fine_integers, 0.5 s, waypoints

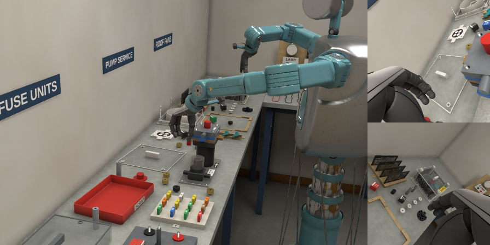R 427 -361 270, 0 0 -100, 26 -97 0, 96, tips 15 -12 123, 24 105 124, 6 106 125. L 542 332 163, 0 0 -100, -88 48 0, 42, tips 15 -19 124, 24 -75 125, 6 -75 126. Base. Camera 166 1733 699, 25 -92 -32, -96 -27 4
42717,-36077,26969,-31133,-4143,68,9600,1507,-1200,12308,2403,10544,12433,622,10629,12534,54219,33220,16296,-16012,26984,18,4160,1511,-1878,12421,2404,-7529,12527,647,-7546,12550,0,0,0

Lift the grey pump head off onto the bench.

42716,-36082,26988,-31131,-4148,60,9600,1507,-1199,12308,2409,10549,12431,614,10630,12534,48216,20314,21785,-14550,27852,44,4180,1523,-1860,12423,2401,-7487,12525,636,-7504,12546,2,-7,0
